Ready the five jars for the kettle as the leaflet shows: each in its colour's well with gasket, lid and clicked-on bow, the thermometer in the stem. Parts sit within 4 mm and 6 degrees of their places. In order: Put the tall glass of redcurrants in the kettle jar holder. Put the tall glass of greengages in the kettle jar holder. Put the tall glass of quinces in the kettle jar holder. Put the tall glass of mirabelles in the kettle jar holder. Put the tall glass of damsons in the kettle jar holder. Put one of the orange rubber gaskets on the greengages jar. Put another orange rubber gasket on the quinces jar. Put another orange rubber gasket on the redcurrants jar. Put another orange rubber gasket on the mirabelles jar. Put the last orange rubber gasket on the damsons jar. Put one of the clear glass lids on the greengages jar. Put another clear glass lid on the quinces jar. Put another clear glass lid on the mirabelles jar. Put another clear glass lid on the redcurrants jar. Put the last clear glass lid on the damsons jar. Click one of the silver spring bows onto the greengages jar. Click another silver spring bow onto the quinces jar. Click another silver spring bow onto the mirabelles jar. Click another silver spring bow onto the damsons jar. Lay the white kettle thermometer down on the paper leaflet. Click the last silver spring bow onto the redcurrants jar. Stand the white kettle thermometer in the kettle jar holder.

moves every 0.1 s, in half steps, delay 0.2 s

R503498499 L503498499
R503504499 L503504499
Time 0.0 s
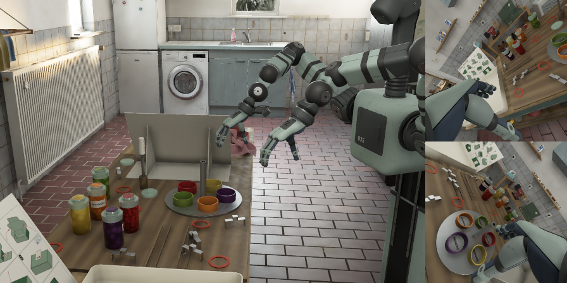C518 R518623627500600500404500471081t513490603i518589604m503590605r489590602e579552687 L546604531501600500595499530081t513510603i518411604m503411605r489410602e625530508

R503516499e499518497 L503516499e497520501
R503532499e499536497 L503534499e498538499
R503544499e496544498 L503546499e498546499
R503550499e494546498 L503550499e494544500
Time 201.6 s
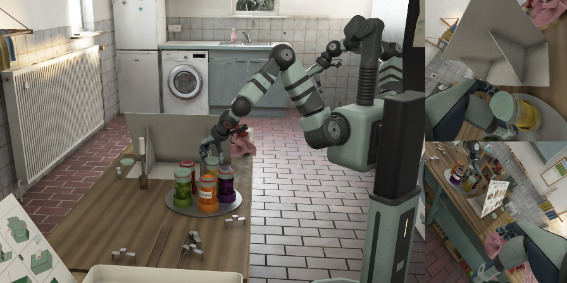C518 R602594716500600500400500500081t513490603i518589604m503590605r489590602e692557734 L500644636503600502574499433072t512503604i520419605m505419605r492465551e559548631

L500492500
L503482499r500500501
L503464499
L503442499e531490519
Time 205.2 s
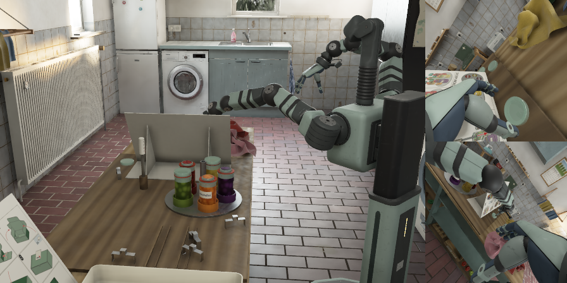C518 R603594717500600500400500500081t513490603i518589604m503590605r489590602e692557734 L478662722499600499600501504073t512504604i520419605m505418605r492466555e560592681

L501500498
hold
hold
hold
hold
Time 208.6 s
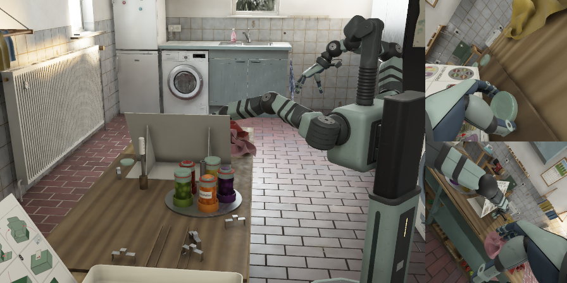C518 R603594717500600500400500500081t513490603i518589604m503590605r489590602e692557734 L477673721500600500600500505057t513497604i520427605m505428605r492466555e559600682

Lr500500497
Li499508500m500506500
Lr500500498
Lr500500498
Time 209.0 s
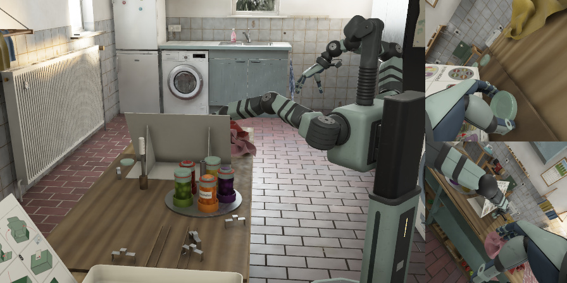C518 R603594717500600500400500500081t513490603i518589604m503590605r489590602e692557734 L477673721500600500600500505054t512494605i520427605m505428605r492466553e559600682

Lm500506499r500500498
hold
Li500507500r500500498
L502502496
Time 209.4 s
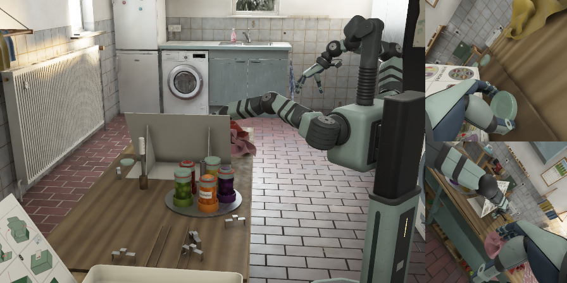C518 R603594717500600500400500500081t513490603i518589604m503590605r489590602e692557734 L477673721500600500600500505054t512495605i520428605m505429605r492466550e559600682

hold
Lt501488499r500499498
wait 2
L502490496
L502476496r500499500
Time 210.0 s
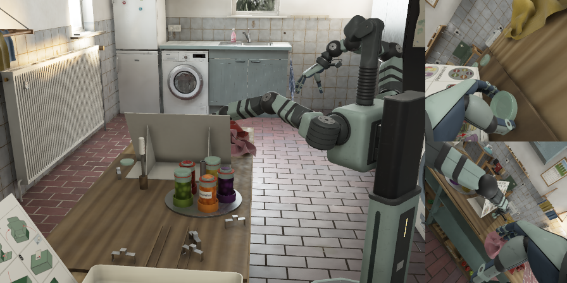C518 R603594717500600500400500500081t513490603i518589604m503590605r489590602e692557734 L477673721500600500600501504054t513495604i520428605m505429605r492465547e559600682

L499452497
L498432495
L498412490500498500500
L494400489500494500500
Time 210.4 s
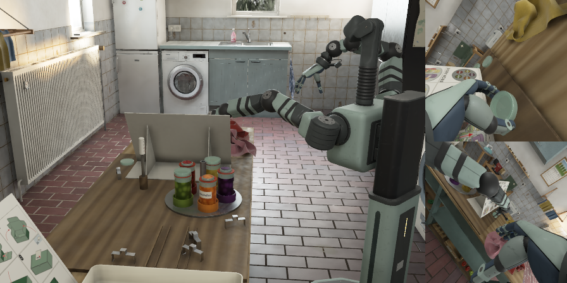C518 R602594717500600500400500500081t513490603i518589604m503590605r489590602e692557734 L477666721500600500600500504054t513495604i520428605m505429605r492464547e560594681

L489396485500494500500
L486396481500494500500
L483396473500490500500
L482398466500488500500
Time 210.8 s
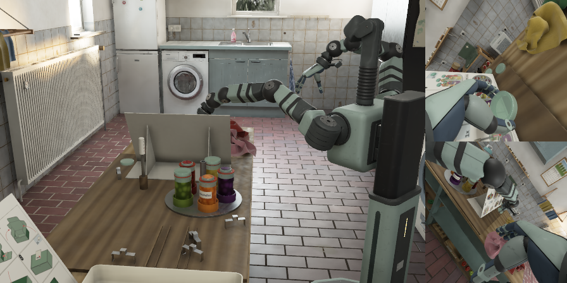C518 R603594717500600500400500500081t513490603i518589604m503590605r489590602e692557734 L475645719500600500600500508054t513495604i520428605m505429605r492464547e559583676

L480402459500488500500
L480406450500486500500
L482414440500484500500
L483420432500482500500
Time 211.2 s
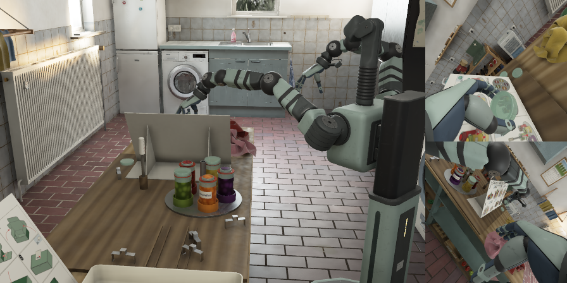C518 R603594717500600500400500500081t513490603i518589604m503590605r489590602e692557734 L470623712500600500599500517054t513495604i520428605m505429605r492464547e556576670

L484426424500482500500
L488436415500484500500
L491444407497484501500t502488500
L496450405497484501500
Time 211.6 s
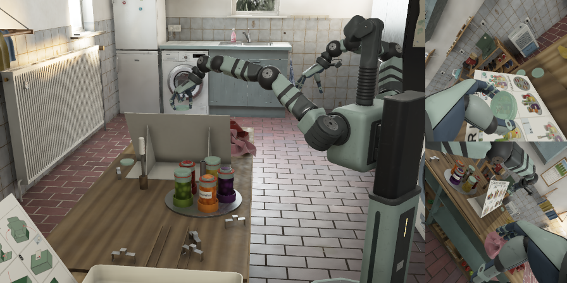C518 R602594716500600500400500500081t513490603i518589604m503590605r489590602e692557734 L466606696500600500595500530054t513495604i520428605m505429605r492464547e554568662

L500458402500486500500
L503462399500488500500
L506468396500488500500
L511472396500490500500
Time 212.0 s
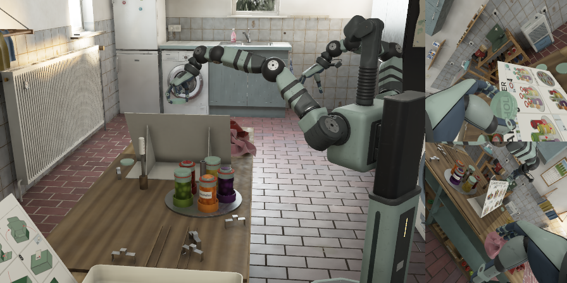C518 R603594716500600500400500500081t513490603i518589604m503590605r489590602e692557734 L465596675500600500591500541054t514495605i520428606m505429605r492464547e558560656

L515478396500494500500e520476482
L519480397500494500500e521478485
L523484399t499487499e523478481
L526488396
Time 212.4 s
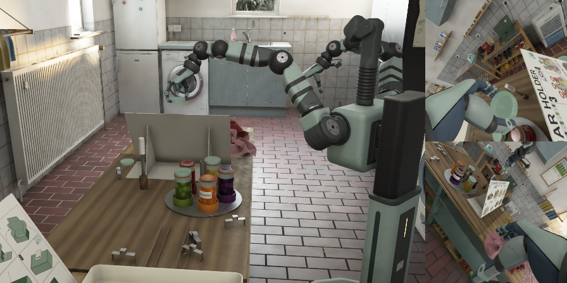C518 R602594716500600500400500500081t513490603i518589604m503590605r489590602e692556734 L467590652500600500589500546054t514495605i520428606m505429605r492464547e564553651

L528494397
L532498398497502501500
L537504401497506501500
L541508402500510500500
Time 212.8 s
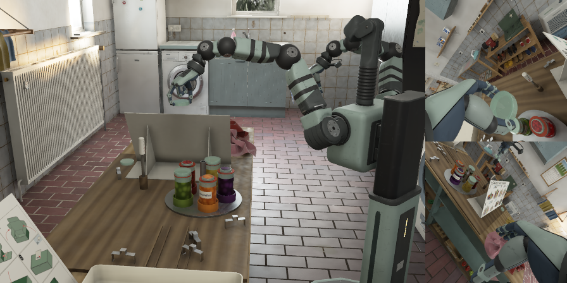C518 R602594716500600500400500500081t513490603i518589604m503590605r489590602e692557734 L473589630500600500588500547053t513495604i520428606m505429605r492464547e569548647

L545516404500514500500
L547528407498516499500
L552540418498520499500
L553554431501526498500
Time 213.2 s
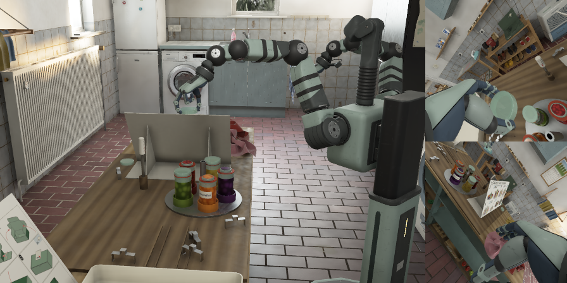C518 R602594716500600500400500500081t513490603i518589604m503590605r489590602e692557734 L482592609500600499592501539053t513495604i520428606m505429605r492464547e574544641

L549572449500530500500e492498484
L544586467500530500500e476506496
L534594486500524500500e468508493
L522598498500520500500t501488500i499507500e463510489
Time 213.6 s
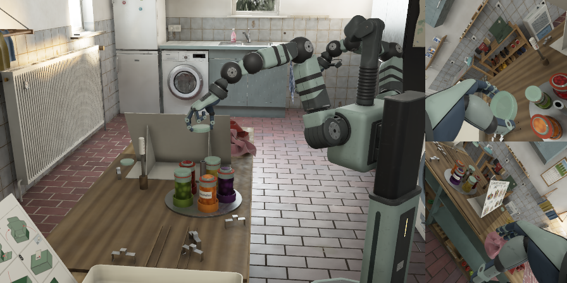C518 R603594716500600500400500500081t513490603i518589604m503590605r489590602e692557734 L493606595500600499598500520053t513495604i520428606m505429605r492464547e573543637

L513594505501516498500e457514489
L506586507501510498500
L500566506
L498548506
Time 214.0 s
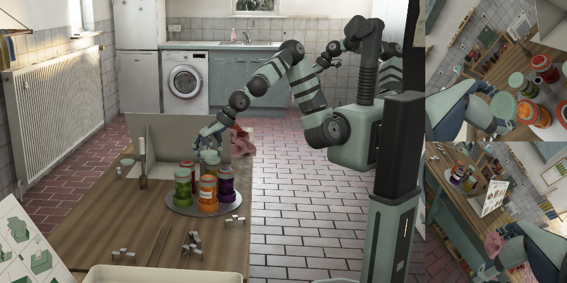C518 R602594716500600500400500500081t513490603i518589604m503590605r489590602e692557735 L497627595500600500600500506054t513495604i520428606m505429605r492464547e564546635

L501530503
L502516501
L502506501
hold
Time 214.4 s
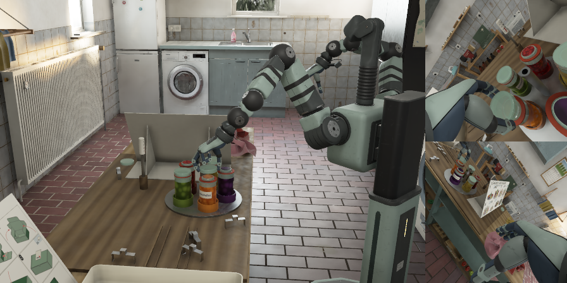C518 R602594716500600500400500500081t513490603i518589604m503590605r489590602e692557735 L497637596501600499600499505054t513495605i520428606m505429605r492464547e559548634

hold
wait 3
L502496501
hold
hold
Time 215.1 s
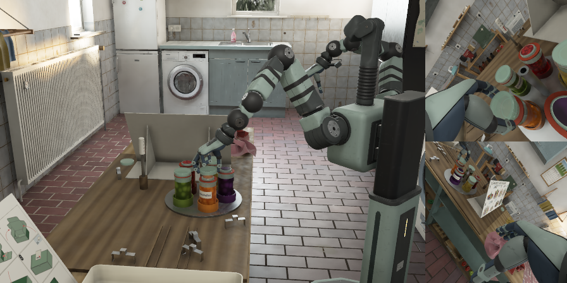C518 R602594716500600500400500500081t513490603i518589604m503590605r489590602e692557735 L496637596501600499600499505054t513495605i520428606m505429605r492464547e559549634

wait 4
L503504499503500503500
L503510499505500504500
L503512497507500505500
L503514497507500505500
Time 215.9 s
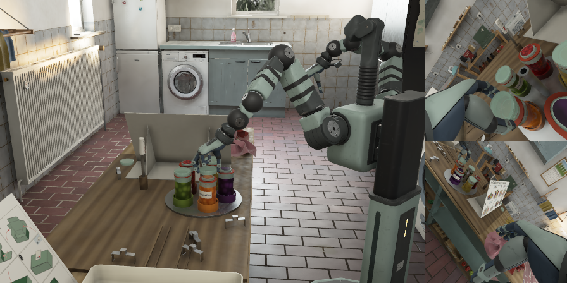C518 R602594716500600500400500500081t513490603i518589604m503590605r489590602e692557735 L496638597499600501600501505054t513495605i520428606m505429605r492464547e558549633

L503516497506500502500
L503516499
L503512499
L503506499
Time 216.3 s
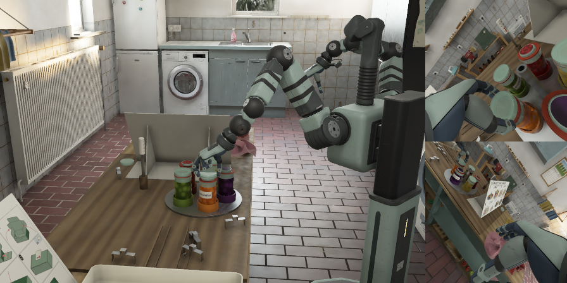C518 R602594716500600500400500500081t513490603i518589604m503590605r489590602e692557735 L497642596497600505600503505054t513495605i520428606m505429605r492464547e556549629

L503502499
hold
hold
hold
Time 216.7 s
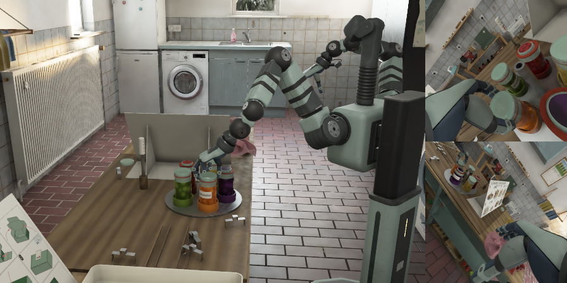C518 R602594716500600500400500500081t513490603i518589604m503590605r489590602e692556735 L497643596497600505600503505056t513496604i520427606m505428605r492464547e555550629

Lt500494500i499503500m500503500
Lt499500500i500500501m500501500
Lt500501500i500499500m500499500
hold
Lt500501500i500499500m500499500
Lt500501500i500499500m500499500
Lt500505500i500495500m500495500
Lt500507500i500493500m500491500r500501504
Lt500505500r500502505
Lr500502506
Lr500501504
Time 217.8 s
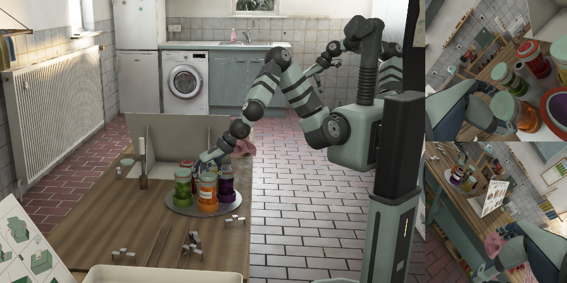C518 R602594716500600500400500500081t513490603i518589604m503590605r489590602e692557735 L497643596497600505600503505069t513502605i520421606m505421605r492465549e555550629

Lr500500503
L503492499i500499499r500500502
L503482499
L500464500
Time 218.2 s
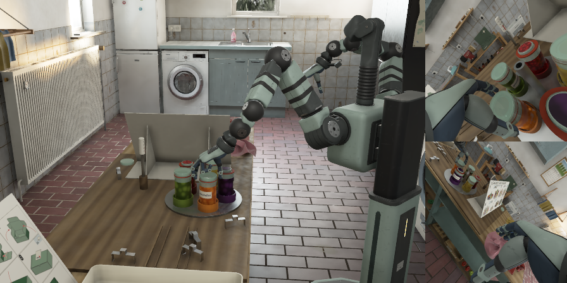C518 R602594716500600500400500500081t513490603i518589604m503590605r489590602e692556735 L497643596497600505600503505072t513503604i520419606m505418605r492466554e556549629

L495444502499498502500
L490426504500494500500
L482410506500492500500
L477400508500492500500
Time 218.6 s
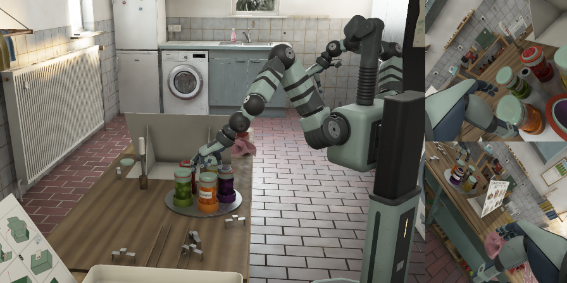C518 R602594716500600500400500500081t513490603i518589604m503590605r489590602e692556735 L495634597497600505600503506072t513503604i520418605m505418605r492466555e562546632

L476396510498492499500
L475398509498490499500e525494513
L473398508500490500500e518496503
L475408507500492500500e511496494
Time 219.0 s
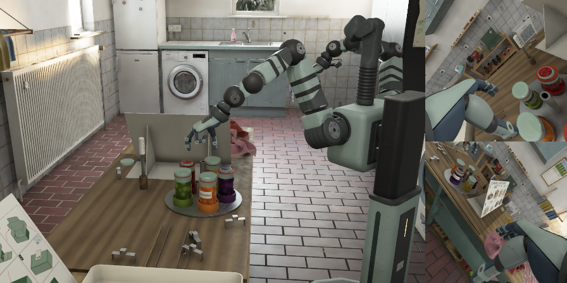C518 R602594716500600500400500500081t513490603i518589604m503590605r489590602e692557735 L490612598497600504599503513072t513503604i520418605m505418605r492466555e570544635

L481422505500494500500
L485444505500494500500
L488470502
L493490501500498500500
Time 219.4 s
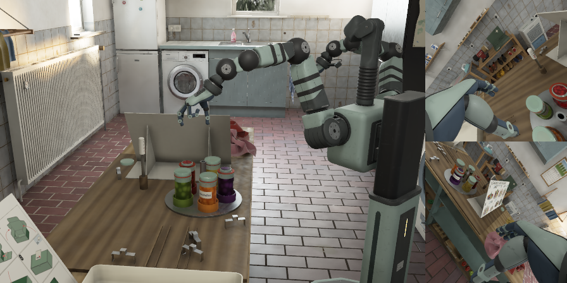C518 R602594716500600500400500500081t513490603i518589604m503590605r489590602e692557734 L484594600497600504598502519072t513503604i520418605m505418605r492466555e572543633

hold
hold
L503498499
hold
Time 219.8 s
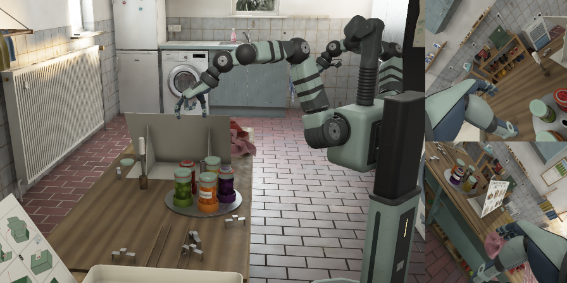C518 R602594716500600500400500500081t513490603i518589604m503590605r489590602e692557734 L483592601497600504598502520072t513503604i520418605m505418605r492466555e571543633

B502500499
B509499496
B518498491
B527497486
B536495481
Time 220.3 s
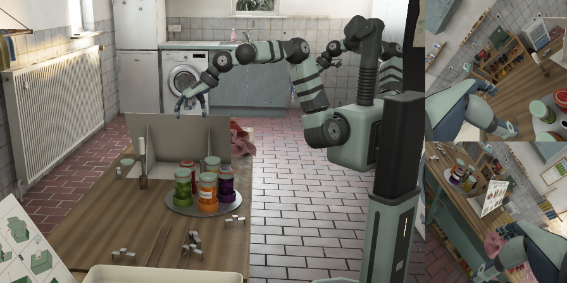C518 R602594718500600501400500501081t513490603i518589604m503590605r489590602e691557737 L481591603497600504598502520072t513503604i520418605m505418605r492466555e569543637

B543494478
B549493475
B553492472
B555492471
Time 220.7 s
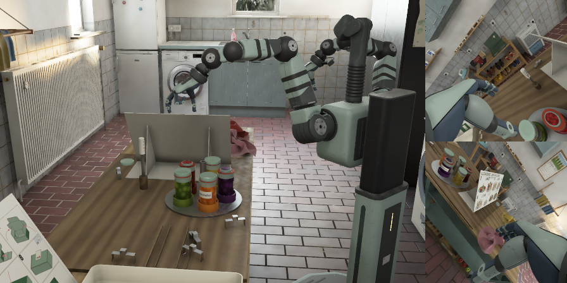C518 R598594736500600500400500507081t513490603i518589604m503590605r489590602e687557750 L470592628497600504599502513072t513503604i520418605m505418605r492466555e559543658

B556492471
B556492471
B555492472
B551493474
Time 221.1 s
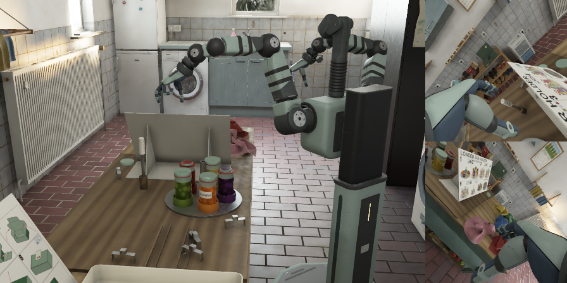C518 R594594761500600500401500515081t513490603i518589604m503590605r489590602e684557767 L457592666498600504600502505072t513503604i520418605m505418605r492466555e549543687

B545494476
B538495479
B531496484
B523497489
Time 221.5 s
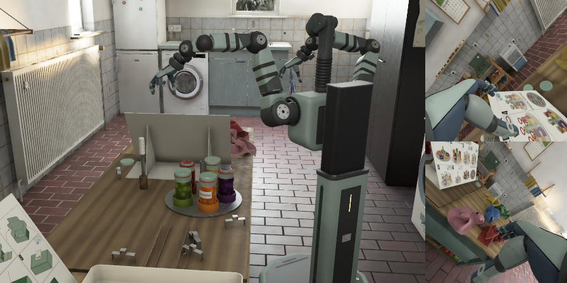C518 R592595784501600500403501523081t513490603i518589604m503590605r489590602e683557781 L448592700498600504600502497072t513503604i520418605m505418605r492466555e542543712

B513498493
hold
hold
hold
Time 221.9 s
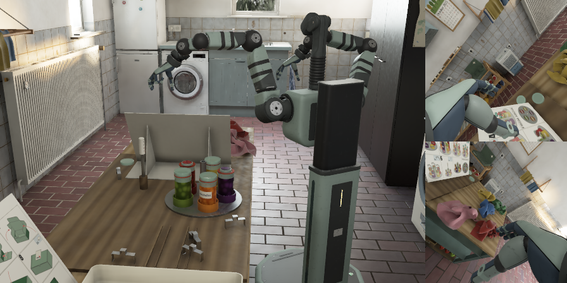C518 R592595793500600500403500526081t513490603i518589604m503590605r489590602e683557786 L446592713498600504600502494072t513503604i520418605m505418605r492466555e540543720

hold
hold
hold
hold
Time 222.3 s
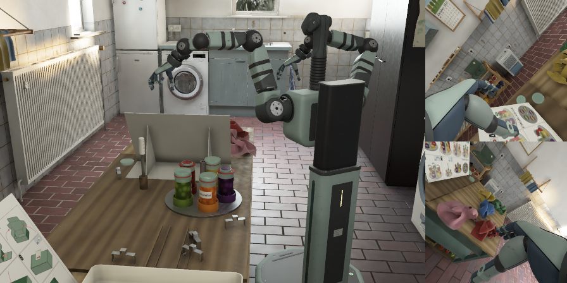C518 R592594792500600500403500526081t513490603i518589604m503590605r489590602e683557786 L446591712498600504600502494072t513503604i520418605m505418605r492466555e540543720

hold
hold
hold
L497504503500498500500
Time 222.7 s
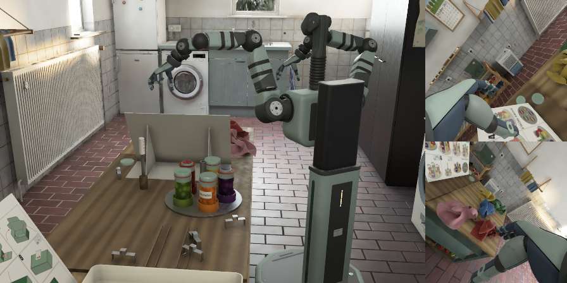C518 R592594792500600500403500526081t513490603i518589604m503590605r489590602e683557786 L446591712498600504600502494072t513503604i520418605m505418605r492466555e540543720

L493512506500494500500
L485532509498490499500
L479552513498488499500
L473572517498488499500
